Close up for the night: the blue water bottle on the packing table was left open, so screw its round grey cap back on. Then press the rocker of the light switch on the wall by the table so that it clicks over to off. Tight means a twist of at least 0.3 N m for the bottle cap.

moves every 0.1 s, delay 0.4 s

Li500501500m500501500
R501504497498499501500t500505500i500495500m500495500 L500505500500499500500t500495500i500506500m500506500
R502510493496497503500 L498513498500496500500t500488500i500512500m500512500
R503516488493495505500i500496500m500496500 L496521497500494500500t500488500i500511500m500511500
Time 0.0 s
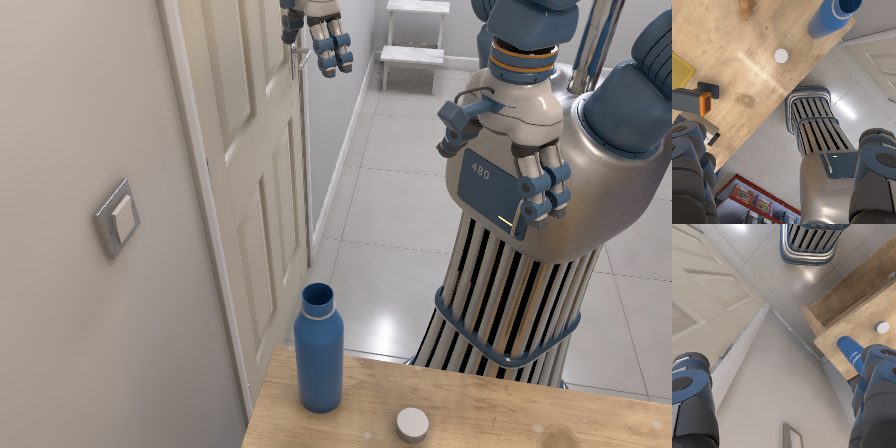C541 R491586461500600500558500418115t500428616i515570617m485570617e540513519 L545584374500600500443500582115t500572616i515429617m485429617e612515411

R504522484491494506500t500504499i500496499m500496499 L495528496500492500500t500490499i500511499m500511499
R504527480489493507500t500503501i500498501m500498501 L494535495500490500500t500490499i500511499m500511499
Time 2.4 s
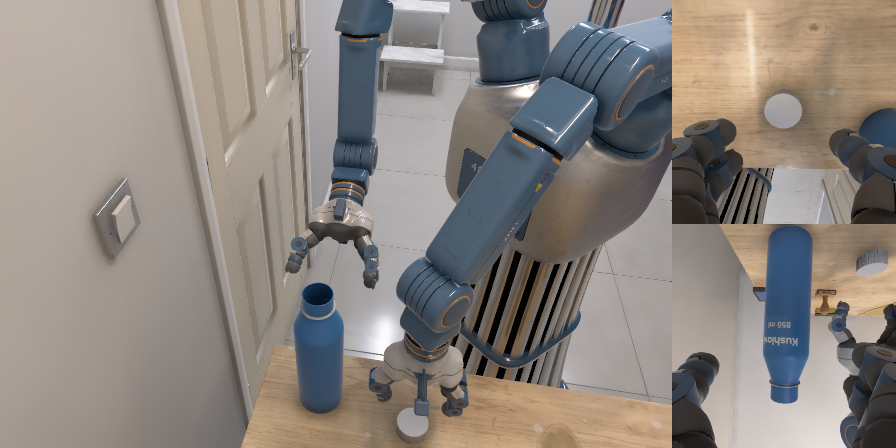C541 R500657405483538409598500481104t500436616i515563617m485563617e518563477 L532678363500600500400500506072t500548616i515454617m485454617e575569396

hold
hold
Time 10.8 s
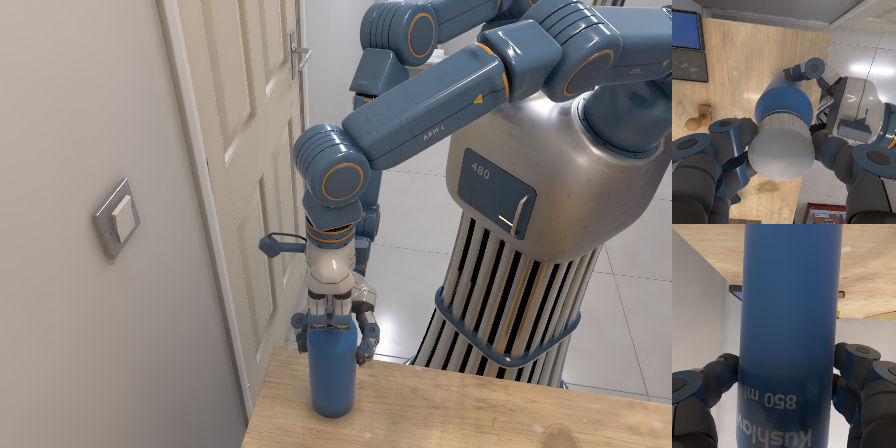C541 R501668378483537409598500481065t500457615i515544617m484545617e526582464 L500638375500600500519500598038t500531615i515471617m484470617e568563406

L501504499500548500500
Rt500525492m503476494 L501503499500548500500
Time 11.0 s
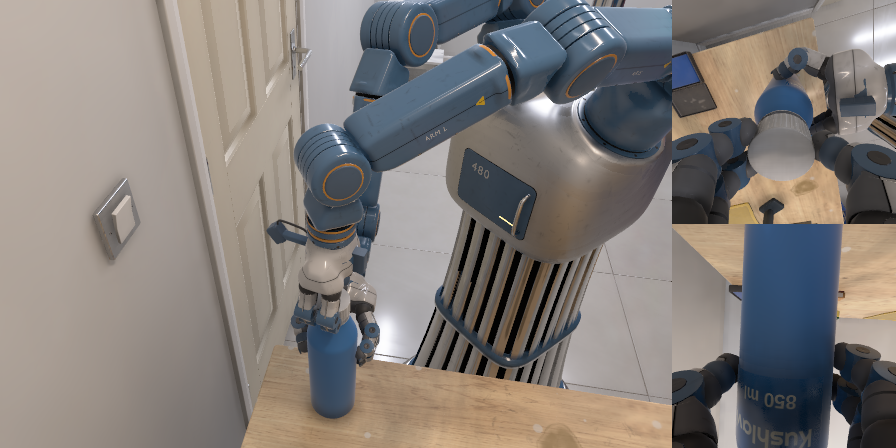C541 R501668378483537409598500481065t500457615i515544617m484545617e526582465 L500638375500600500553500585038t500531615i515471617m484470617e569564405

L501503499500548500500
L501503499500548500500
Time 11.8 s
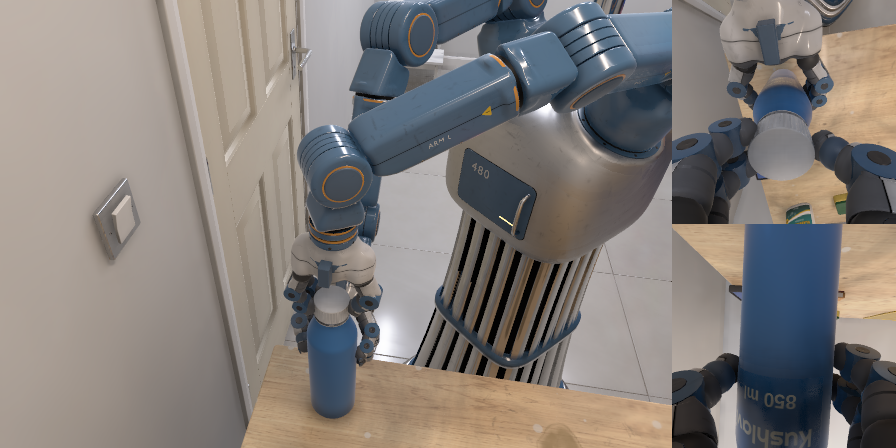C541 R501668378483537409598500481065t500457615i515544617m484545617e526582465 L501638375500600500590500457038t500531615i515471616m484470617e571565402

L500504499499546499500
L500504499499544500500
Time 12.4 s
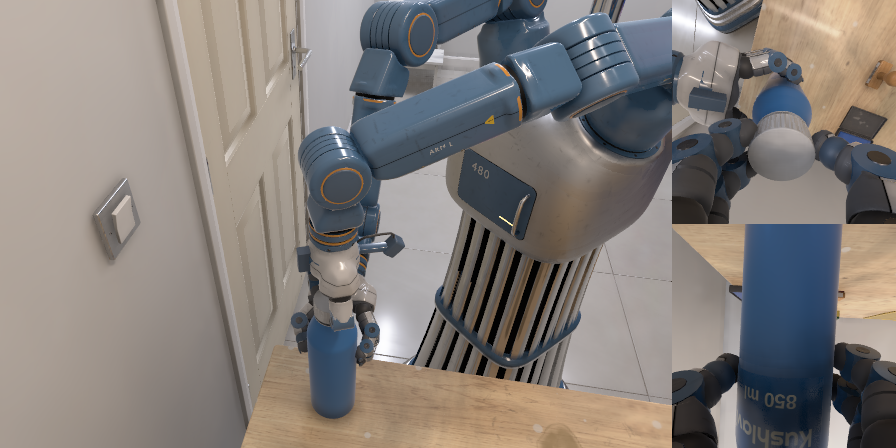C541 R501668379482537409598500481065t500457615i515544617m484544617e526582465 L501638375499600500507500400038t500531615i513471616m482470616e572567399

Li506520491m516516492
Li500519491m511518491
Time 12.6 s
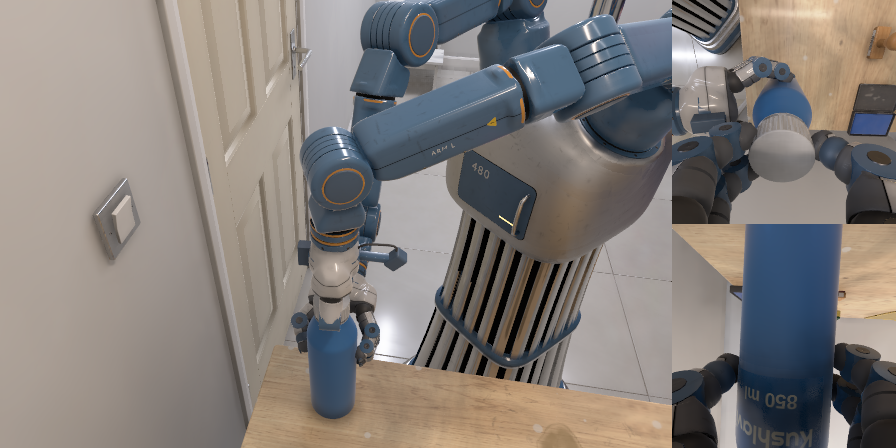C541 R501668378482537409598500480064t500457615i515544617m484545617e526582464 L501638374500600500476500403038t500531615i511470616m480471616e572568399

Li496518492m506519491
hold
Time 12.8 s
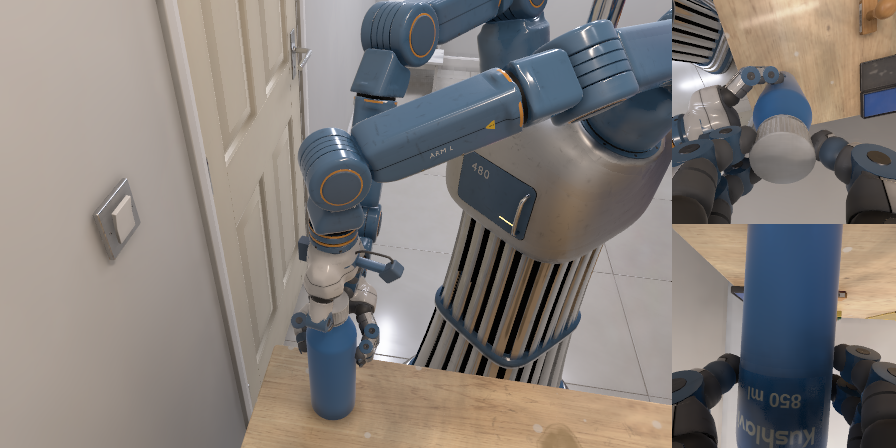C541 R501668378481537409598500479064t500458615i515544617m485545617e526581464 L501638374500600500479500402038t500531615i513471617m482471617e572568399

L500500500500501500500
L500500500500503500500
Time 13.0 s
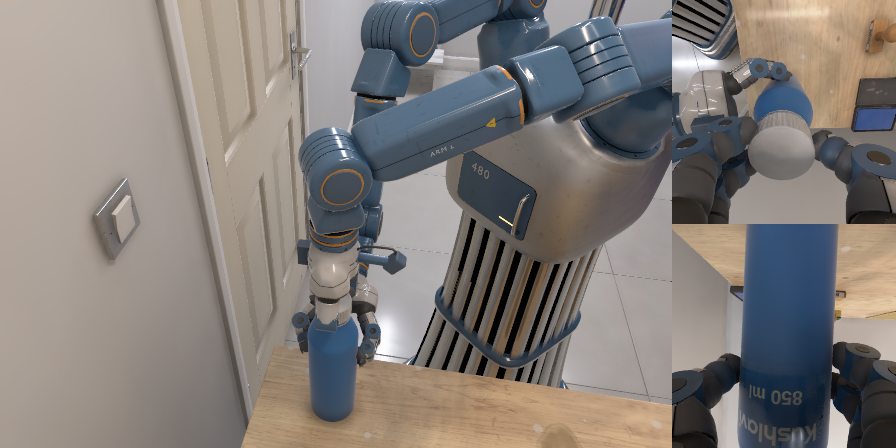C541 R501668378481537409598500480064t500458615i516543617m485545617e526581464 L501638374500600500485500401038t500531615i517472616m486470617e572567399

L500500500500505500500
R499500500 L501500500500506500500
L501500500500506500500
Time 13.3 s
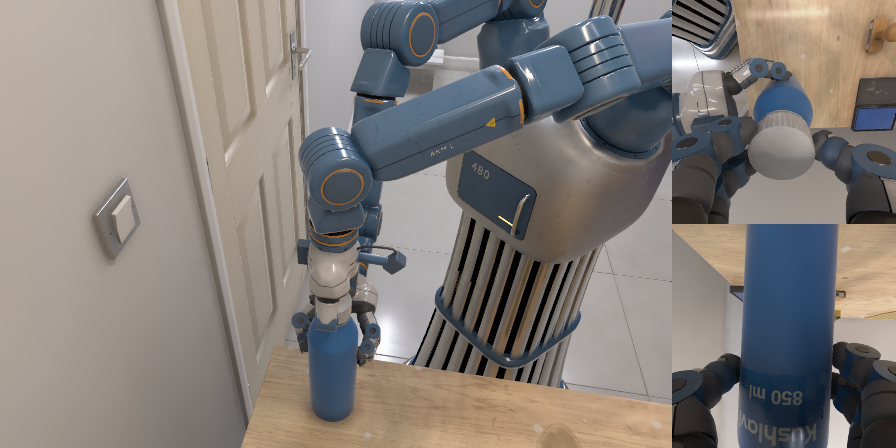C541 R501668378482537409598500480064t500458615i516543617m485545617e526581464 L501638374500600500484500401038t500531615i516471616m485470617e572567399

L500500500500507500500
L500501500500506500500
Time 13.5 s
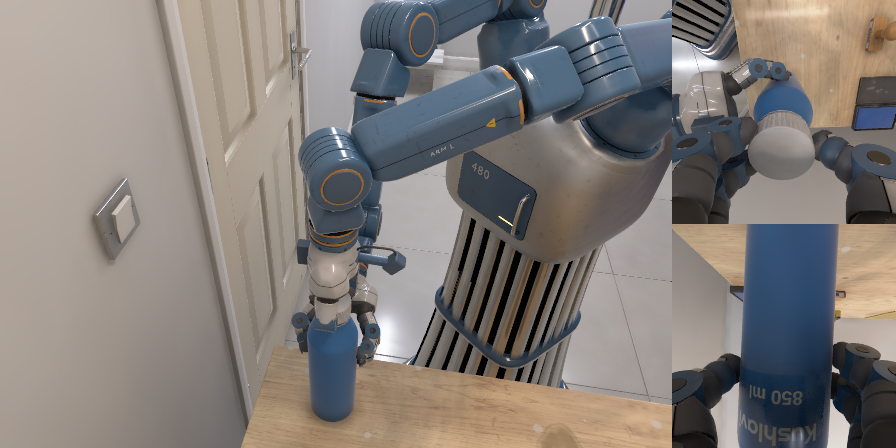C541 R501668378481537409598500480063t500458615i516543617m485545617e526581464 L501638374499600500482500402038t500531615i516471617m485470617e572567399

L500500501499505500500
L501500501500504500500m511518491
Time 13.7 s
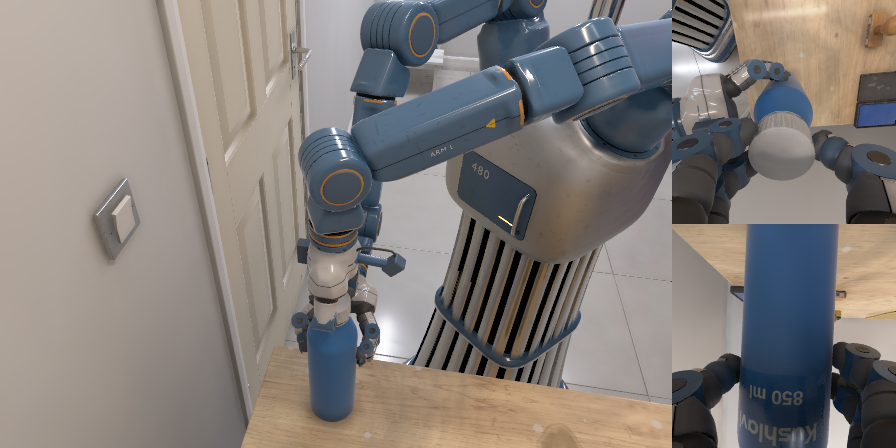C541 R501668378481537409598500480063t500458615i516543617m485545617e526581464 L501638374499600501478500402038t500531615i515471617m484470617e573567399

L501500501500503500500
L500501500500503500500
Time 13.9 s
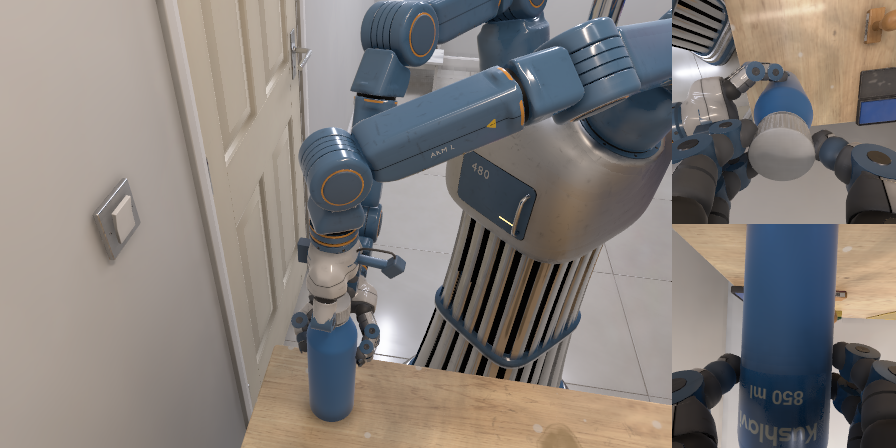C541 R501668378481537409598500479063t500458615i516543617m485545618e526581464 L501638374499600501474500403038t500531615i514471617m482470616e572568399

L500501500500504500500
L500500500500504500500
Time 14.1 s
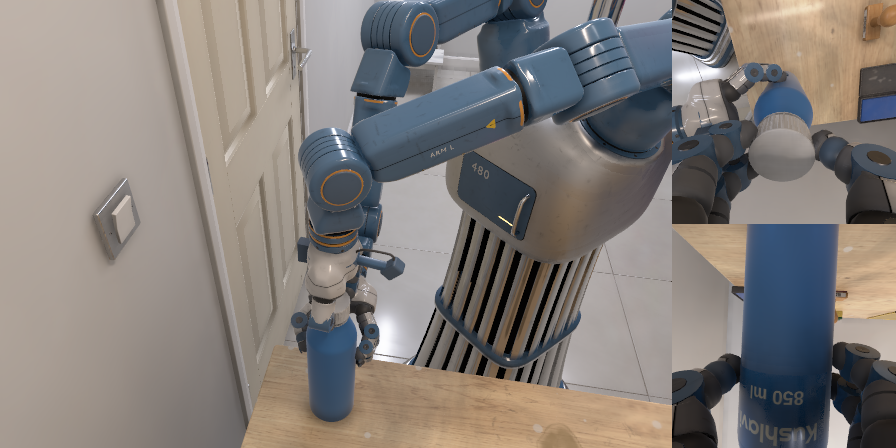C541 R501668378480537409598500479063t500458615i515543617m485545618e526581464 L501638374500600500472500404038t500531615i513471617m482471616e573567399

R500500500500500500500 L500500500500499500500
hold
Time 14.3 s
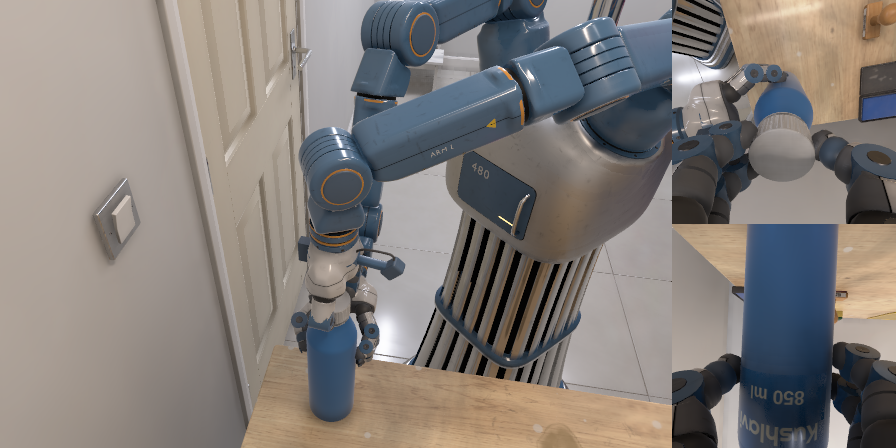C541 R501668378480537409598500479063t500458615i516543617m485545618e526581464 L501638374500600500471500404038t500531615i513471617m482471616e573567399

hold
hold
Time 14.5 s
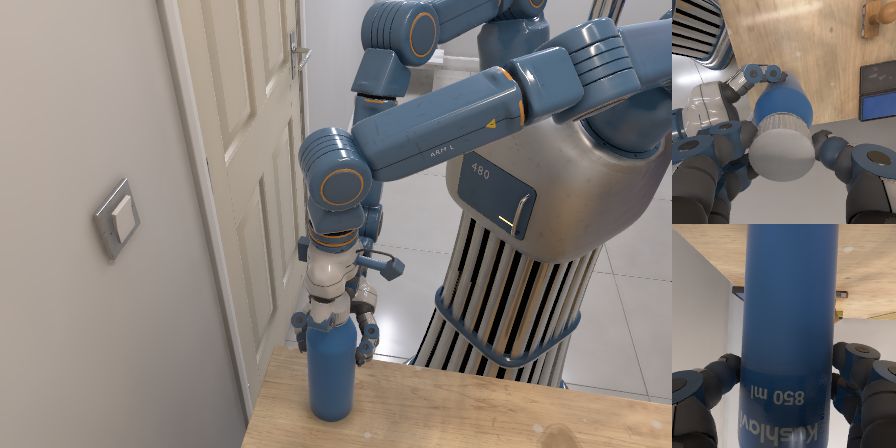C541 R501668378480537409598500479063t500458615i515543617m485545618e526581464 L501638374500600500469500405038t500531615i513471617m482471616e572567399

hold
Rt500513498i500487498m502486498 Lt500487495i500511496m504511496
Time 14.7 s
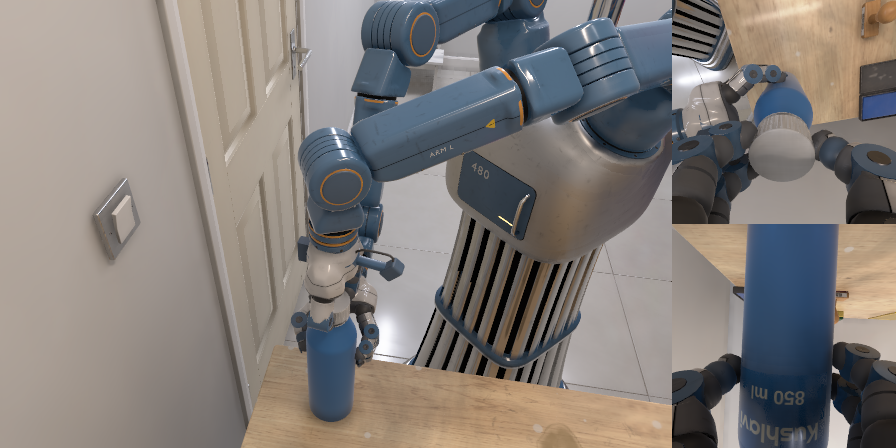C541 R501668378479538410597500477063t500458615i516543617m485545618e527581464 L501638374500600500472500404038t500531615i513471617m482471616e572568399

Rt500501500i500499500m500498500 Lt500499500i500501500m501501500
Rt500499500i500501500m500501500 Lt500501500i500499500m500499500
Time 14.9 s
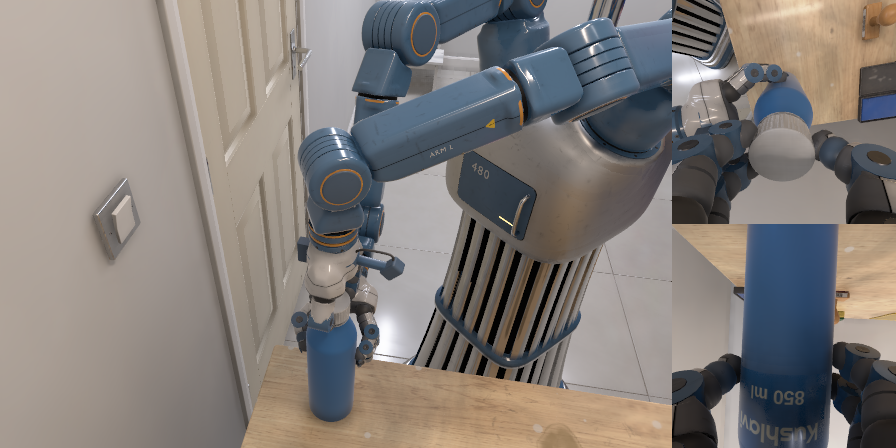C541 R501668378479538410597500478063t500458615i516543617m485545618e527581464 L501638374500600500471500404038t500531615i513471617m482470616e572568399

Rt500499500i500501500m500501500 Lt500501500i500499500m501499500
Rt500498500i500502500m500502500 Lt500501500i500498500m501498500
Rt500498500i500502500m500502500 Lt500502500i500498500m501497500
Rt500492500i500506500m500506499 Lt500505500i501494500m502494500
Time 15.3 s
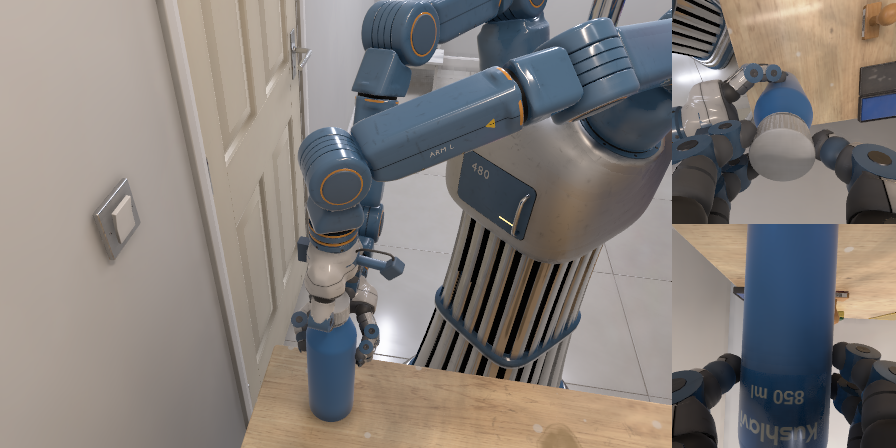C541 R501668379480538410598500478066t500457615i516545617m484547618e526581464 L501638374500600500471500404041t500533615i513470617m481470617e572567399

Lt500506500m503494500
Rt500494501i500503500m500502500 Lt500504500m502496500
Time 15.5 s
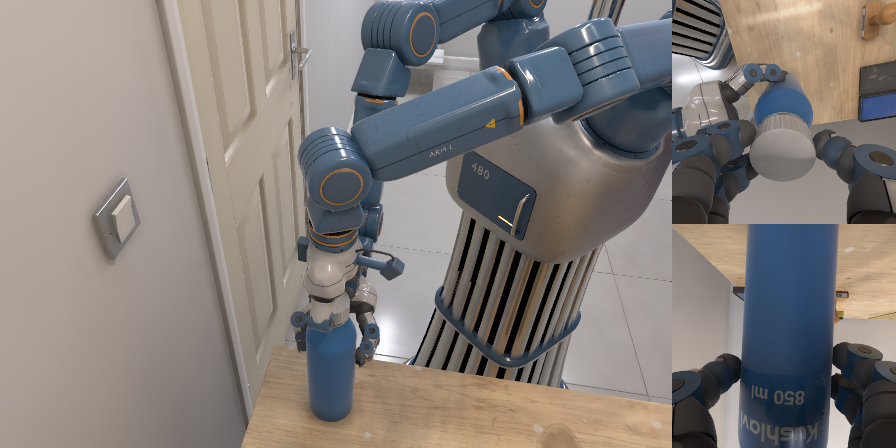C541 R501668378480537409598500478068t500456615i515545617m484548618e526581464 L501638374500600500471500404042t500534615i513469617m481469617e572567399

Rt500498501m500499500 Lt500501500i501498500
R502497505t500496501i500503500m500502500 L501495500t500504500i501495500m501495500
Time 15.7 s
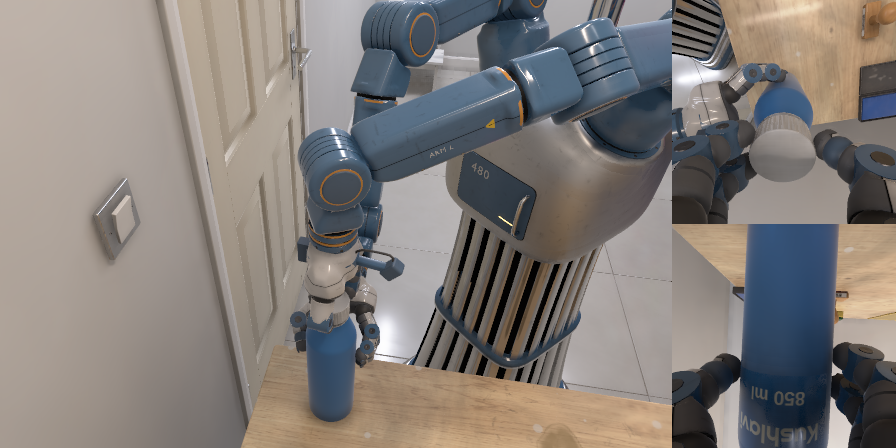C541 R501668378480537409598500479072t500454615i515547617m484549618e526581464 L501638374500600500470500404046t500535615i513467617m482467617e572568399

R504494513t500491500i500509500m500507500 L501487500
R505490522t500491500i500509500m500508500 L500478501
